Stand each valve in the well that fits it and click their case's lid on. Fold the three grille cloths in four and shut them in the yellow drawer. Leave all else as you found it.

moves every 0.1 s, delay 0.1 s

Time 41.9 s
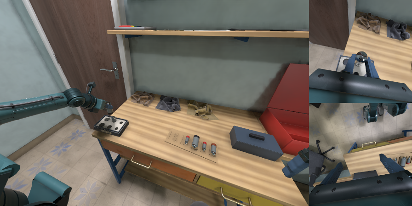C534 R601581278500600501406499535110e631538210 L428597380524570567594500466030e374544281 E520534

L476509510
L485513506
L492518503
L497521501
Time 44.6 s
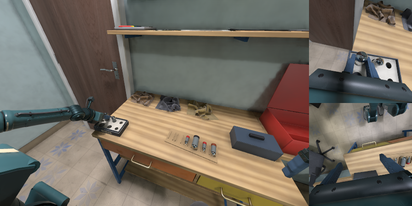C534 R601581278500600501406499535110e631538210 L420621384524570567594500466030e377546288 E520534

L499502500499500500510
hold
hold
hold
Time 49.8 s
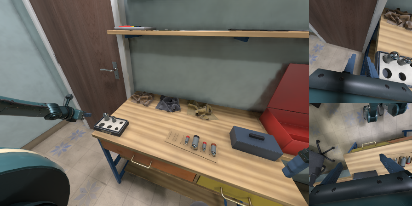C534 R601581278500600500406500535110e631539210 L394618385517569570596506472029e383526294 E520534

L548543506e512531525
L533526498497503497500e500524506
L515506494e491512491
L510498494
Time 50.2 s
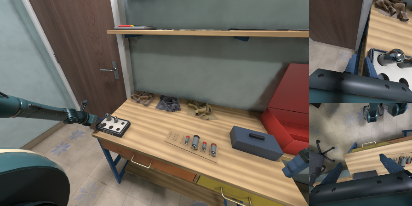C535 R601581278500600500406500535110e631539210 L408628386524571567594500466026e385535298 E520534

L511501494
L511501494
L510500495
L511500495
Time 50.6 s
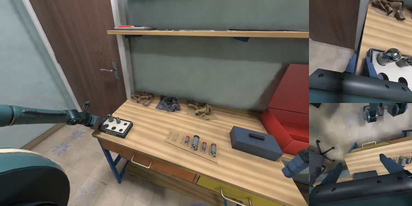C534 R601582278500600500406500535110e631539210 L413629384524571566594500466026e381541293 E520534

L511500496
L511500496
L509500496
L508500497
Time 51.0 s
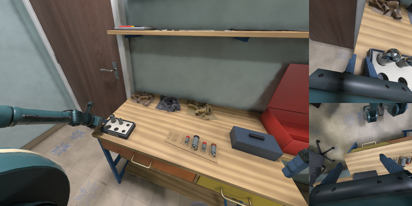C534 R601582278500600500406500535110e631539210 L417629382524571566594500466026e381541293 E520534

L505500498
L504500499
L502500499
hold
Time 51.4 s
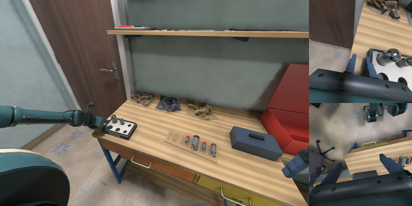C534 R601582278500600500406500535110e631539210 L419629381524571566594500466026e381541294 E520534

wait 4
L499500499
hold
hold
hold
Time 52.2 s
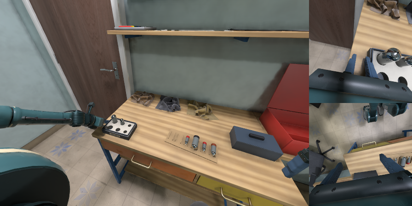C534 R601582278500600500406500535110e631539210 L419629381524571566594500466026e381541293 E520534

L500499500
L499497500e501495500
L497492499e501490500
L496487499e500487498
L496481496e499481495
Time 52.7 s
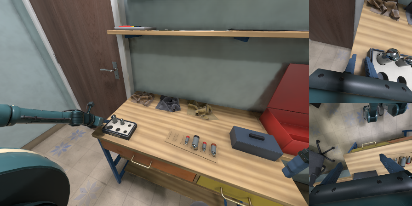C534 R601581278500600500406500535110e631539210 L418626381524571566594500466026e381537293 E520534

L496478494e499477493
L496473492
L496471489500499499500
L498469488499498498500
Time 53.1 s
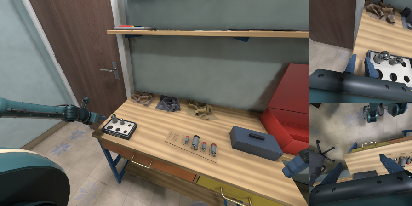C534 R601581278500600500406500535110e631539210 L416616378524571567594500466026e380526289 E520534

L503472487498496496500
L510478488498493494500
L517485489497491491500
L523491491495489489500
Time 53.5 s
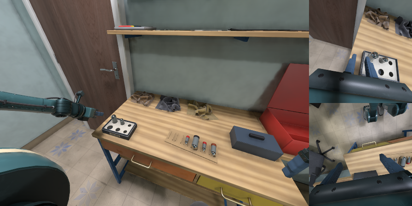C534 R601581278500600500406499535110e631539210 L419605373524570567596492474026e380518284 E520534

L526494492495487488500e493513495
L527495492495487487500e490521494
L527495492495487486500e492523497
L527496492495487487500
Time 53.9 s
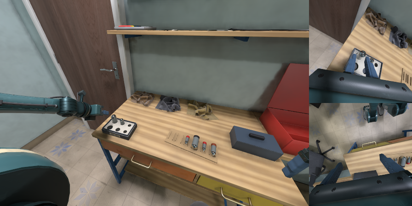C534 R601581278500600500406500535110e631539210 L430602369525571566596472494026e377525282 E520534

L527497492495487487500
L528497492495486487500
L527497492495486487500
L527497492495487487500
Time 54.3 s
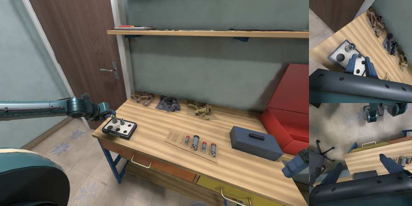C534 R601582278500600500406500535110e631539210 L442601365525571566588454516026e375540282 E520534

L527498492496487487500
L527499492495487487500
L528498493495487486500
L528499492495487487500
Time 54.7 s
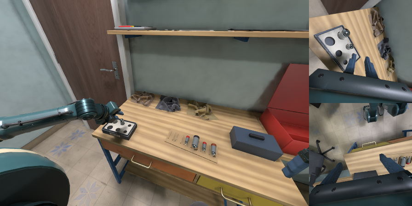C534 R601582278500600500406500535110e631539210 L454600362526571565572440536026e378562284 E520534

L527500492495486487500
L527501492495486487500
L527501492495487487500
L528502492495487487500
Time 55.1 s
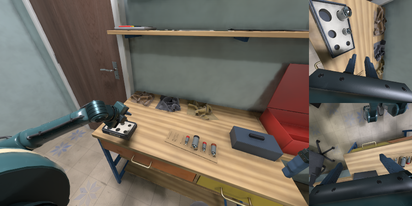C534 R601582278500600500406500535110e631539210 L466600358527571565550432554026e388579288 E520534

L528502492495487487500
L527503492494487487500
L527503492494487487500
L527504492495487487500
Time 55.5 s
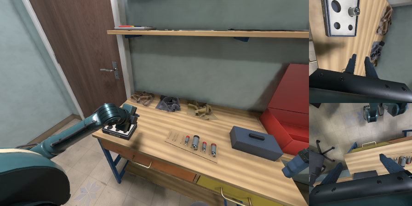C534 R601582278500600500406500535110e631539210 L478601355528571565524430567026e401591292 E520534

L527505492495487487500
L527505492494486487500
L528505492494487488500
L528505492495487488500
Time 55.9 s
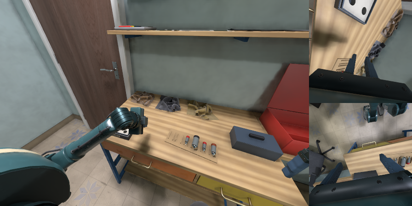C534 R601582278500600500406500535110e631539210 L490602351528571565496434575026e415601292 E520534

L527506492495487487500
L527508492494487487500
L527508492494487487500
L527508492495486487500
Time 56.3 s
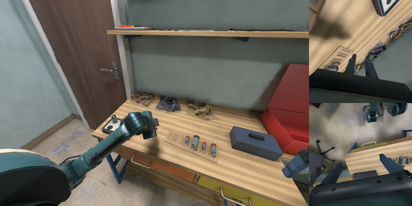C534 R601582278500600500406500535110e631539210 L502605348529571564469444576026e429608290 E520534

L527508492495486488500
L527508492494487488500
L528509491494487487500
L528510492494487487500
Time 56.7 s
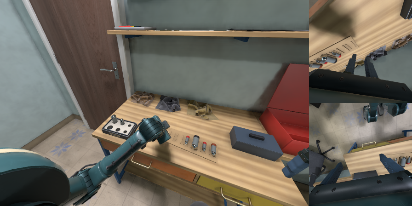C534 R601582278500600500406500535110e631539210 L514609344529571564444458572026e443613284 E520534

L527510492494487487500
L527509492495487487500
L527510492495487488500
L527510492494487488500
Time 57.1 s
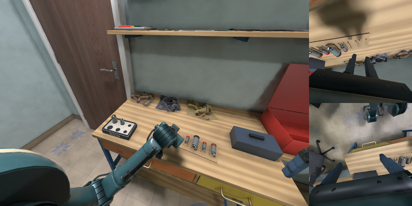C534 R601582278500600500406500535110e631539210 L526613341530571564424477561026e455616276 E520534

L526510492494488488500
L524512494495489489500e517501489
L520513497497491491500e510500496
L515513501498494494500e504499501
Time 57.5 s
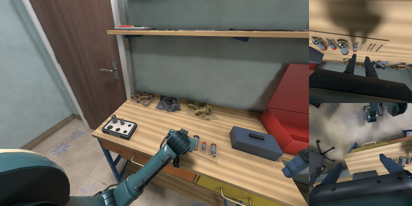C534 R601582278500600500406500535110e631539210 L537618338531571563412495548026e463616272 E520534

L509512503498497497500e501499502
L504510503499499498500
L502507502
hold
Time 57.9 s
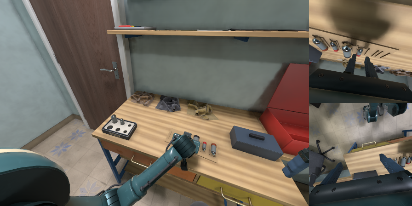C534 R601581278500600500406500535110e631539210 L540622339531571563410501543026e463616272 E520534

hold
L500500500
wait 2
L501501501
L502502502
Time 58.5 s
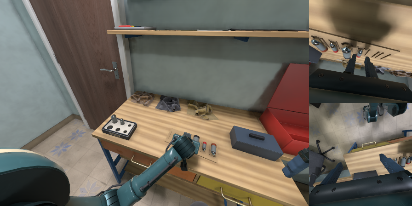C534 R601581278500600500406500535110e631539210 L540623339531571563410500544026e463616272 E520534

L503504503
L505506505
L506508507
L506508507
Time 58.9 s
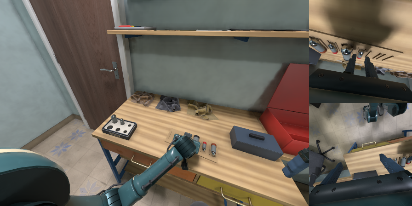C534 R601581278500600500406500535110e631539210 L542626341531571563410500544026e464615273 E520534

L505508507
L504507507
L503505505
L501503502
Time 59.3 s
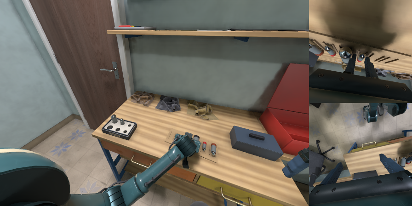C534 R601581278500600500406500535110e631539210 L544629344531571563410501544026e466615274 E520534

hold
L500501500
hold
hold
L500501500
L500502500
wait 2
L500502500500500500497
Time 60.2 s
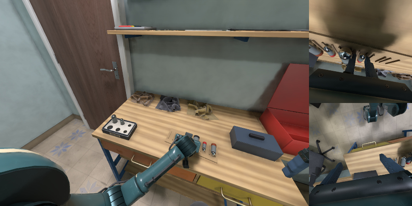C534 R601581278500600500406500535110e631539210 L544629344531570564410500544026e466615274 E520534

hold
L500502500499500500497
hold
L500502500499500500497
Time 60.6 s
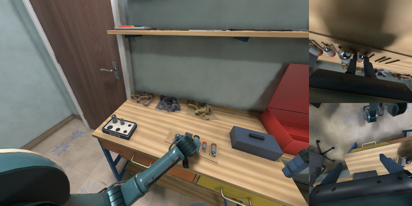C534 R601581278500600500406500535110e631539210 L544629344531571564410501543021e466615274 E520534

hold
L500502500500500500497
hold
L500502500500500501497
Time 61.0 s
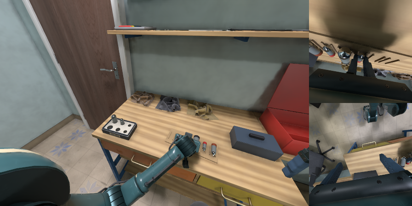C534 R601581278500600500406500535110e631539210 L544629345531570564410501543017e465615274 E520534

hold
L500502500499500500497
hold
hold
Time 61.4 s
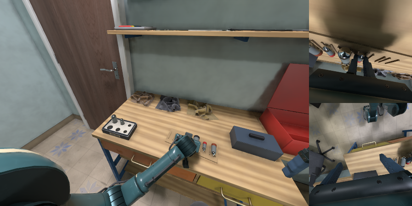C534 R601581278500600500406500535110e631539210 L544629345531571564410500543017e466615274 E520534

L500501499
L500499499
L500493499
L499486499
L497481499501501501500
L494480499502503503500
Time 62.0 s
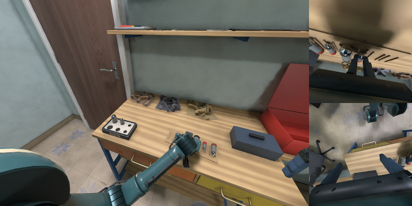C534 R601581278500600500406500535110e631539210 L544625344531571563410500544017e466614275 E520534

L491482500503506506500
L488485502503508508500
L485489504504510510500
L483492505505512511500
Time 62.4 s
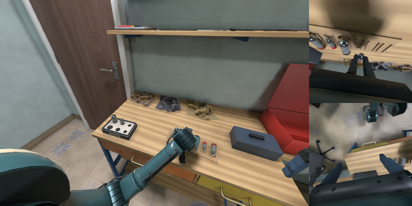C534 R601581278500600500406499535110e631539210 L539618344530571564415490552017e463613279 E520534

L482493506506513512500
L482493506506513513500
L482493506506513513500
L481493506506513512500
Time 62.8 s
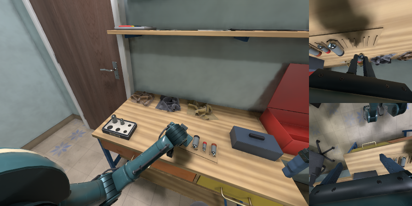C534 R601581278500600500406499535110e631539210 L532615347530571564431470565017e454612286 E520534

L481494505505513512500
L482494505505513512500e477491517
L482494506506513513500
L481494506506513513500
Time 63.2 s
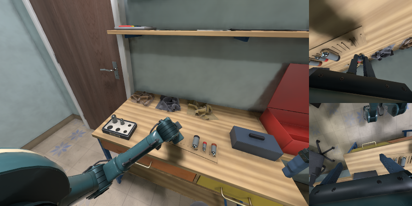C534 R602581278500600500406499535110e631539210 L524612349529571564452453574017e444609293 E520534

L481494506505513512500
L482495505505513512500
L482495506505513513500
L482496506505513513500
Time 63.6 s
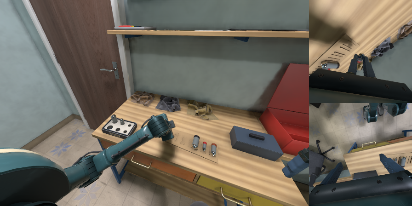C534 R601581278500600500406499535110e631539210 L515610351529571565477440576017e434604298 E520534

L482496505505513512500
L481496505506513512500
L481496506506513513500
L482496506505513513500
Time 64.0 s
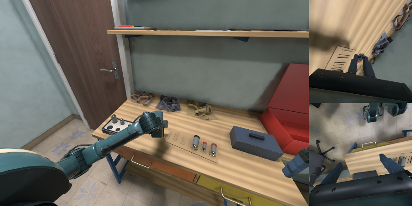C534 R601581278500600500406499535110e631539210 L507608354528571565504431573017e424598301 E520534

L482497506505513512500
L482498505505513512500
L481498505505513513500
L482498506505513513500
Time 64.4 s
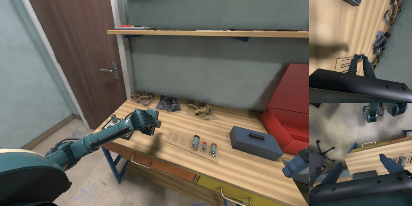C534 R601581278500600500406500535110e631539210 L499607356528571565531429564017e414592303 E520534

L482499506505512512500
L481499505505513512500
L481499505505513513500
L482499506505513513500
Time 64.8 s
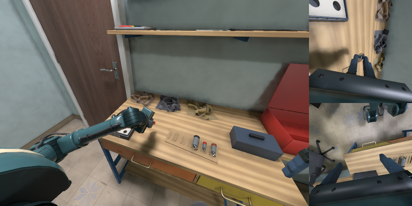C534 R601581278500600500406499535110e631539210 L491606359527571565556433550017e405584303 E520534

L482500506505513513500
L481500505505513512500
L481501505505513512500
L482501506505513513500
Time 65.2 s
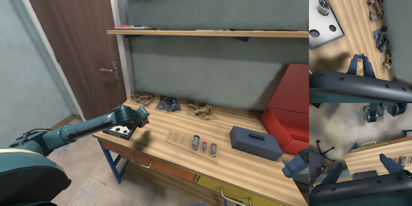C534 R601581278500600500406499535110e631539210 L483606361526571566576443532017e397577301 E520534

L482501506505513513500
L481501506505513513500
L481502506505513513500
L482502505505513513500
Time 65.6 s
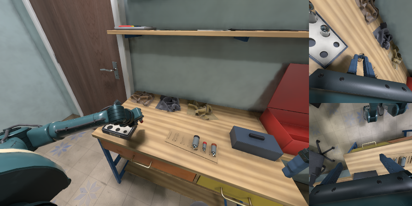C534 R601581278500600500406500535110e631539210 L475607364525571566590458511017e391570299 E520534

L482502505505513513500
L481502505505513512500
L481502506504513512500
L481503506504513513500
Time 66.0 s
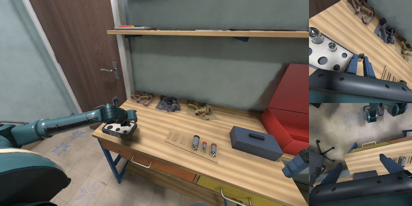C534 R601581278500600500406500535110e631539210 L467608366525571566596475490017e385564295 E520534

L483503505505512512500
L484504504505511511500
L486507504503509510500
L490509503502507507500
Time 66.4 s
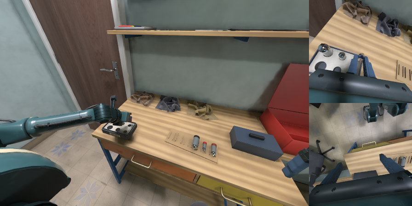C534 R601581278500600500406500535110e631539210 L460610368525570567596494471017e382559293 E520534

L495512502502504504500
L497514501501502502500
L499513500
L500510500
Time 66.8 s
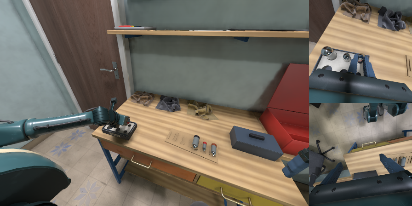C534 R601581278500600500406500535110e631539210 L457615369524571567594500466017e382560292 E520534

L501506500
L500503500
hold
hold
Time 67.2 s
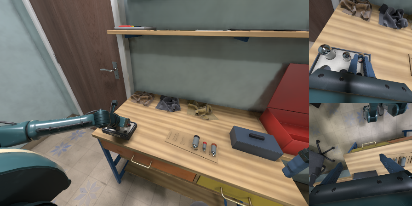C534 R601581278500600500406500535110e631539210 L457617369524570567594500466017e383561292 E520534

hold
L500500500
L501500500
L502500499
L503500499
L504501499
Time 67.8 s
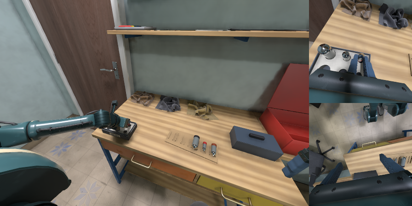C534 R601581278500600500406500535110e631539210 L458617369524571567594500466017e383562292 E520534

L504501499
L503504499
L501506500
L500509500
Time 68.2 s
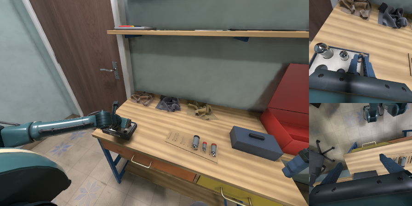C534 R601581278500600500406500535110e631539210 L459619368524571567594500466017e384563293 E520534

L500510500
L500509500
L500508500
L500506500
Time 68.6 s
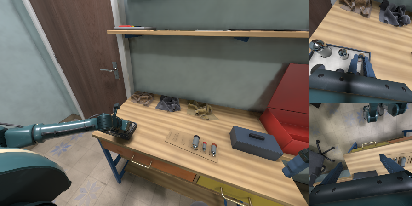C534 R601581278500600500406500535110e631539210 L459623368524571567594500466017e384565293 E520534

L500504500
hold
hold
hold
L500500500500500500507
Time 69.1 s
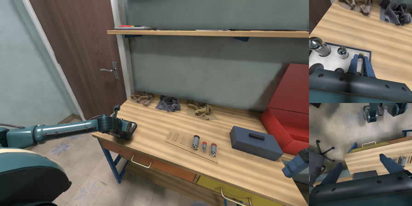C534 R601581278500600500406500535110e631539210 L459624368524571567594500466017e384565293 E520534

hold
hold
hold
hold
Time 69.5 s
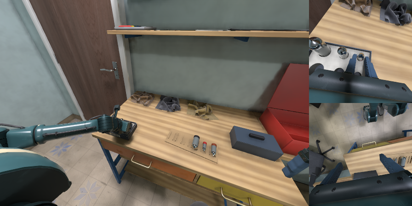C534 R601581278500600500406500535110e631539210 L459624368524571567594500466024e384565293 E520534

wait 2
L500499500
L499497499
L498494496
L498490493
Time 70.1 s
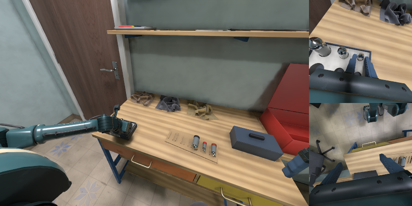C534 R601581278500600500406500535110e631539210 L459623368524571567594500466024e384564293 E520534

L498486490
L497482489500499499503
L501481488499497497500
L505482489498495495505
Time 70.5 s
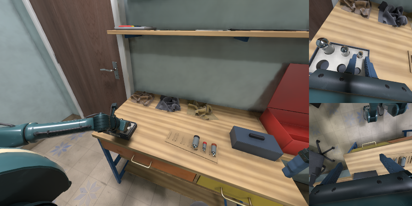C534 R601581278500600500406500535110e631539210 L458616364524570567594499467027e381559290 E520534

L510486491497492492500
L515490493496489489506
L519493493495487488500
L521495494495487487500
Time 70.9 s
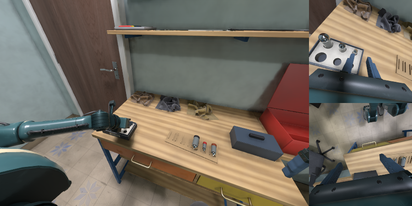C534 R601581278500600500406500535110e631539210 L463611360525570567597484481038e383562292 E520534

L521496494495487487500
L520496494495487487500
L521496493495487487500
L521496493495486487500
